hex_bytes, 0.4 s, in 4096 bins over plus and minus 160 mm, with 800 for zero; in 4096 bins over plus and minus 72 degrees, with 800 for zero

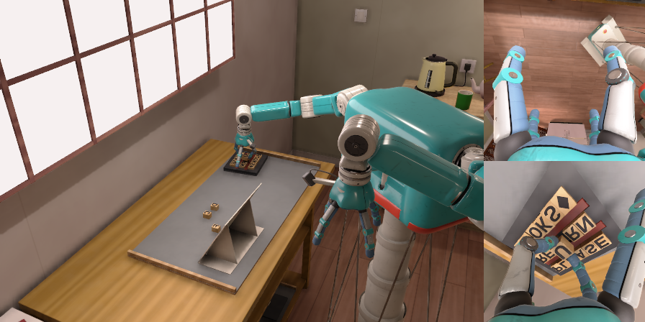R -5 980 1777, 1 99 13, -94 -4 34, 22, tips 0 -21 123, 99 0 106, 0 15 121, -89 0 113. L 206 582 729, 0 100 0, -39 0 92, 126, tips 0 73 123, 73 0 123, 0 -73 123, -73 0 123. Base. Camera 1043, -1 49 87, 100 2 0

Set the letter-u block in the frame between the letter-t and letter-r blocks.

8217FA821800800800F07800800800800800800800800800800800800800800800800800800000800800800800800800800800800800800800800800800
